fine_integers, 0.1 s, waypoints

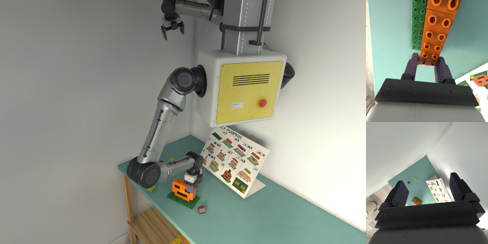R 548 118 806, 45 -27 -85, -2 -95 30, 94. L 60 154 99, 0 0 -100, 65 -76 0, 40. Base. Camera -818 513 947, 85 -29 -44, -31 -95 2
54822,11814,80584,27628,756,6656,9400,5991,15377,9911,-29453,-10863,21,3952,0,0,0

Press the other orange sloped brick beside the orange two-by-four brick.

54795,11827,80536,27630,756,6656,9400,5966,15388,9935,-29450,-10855,16,4687,41,7,2
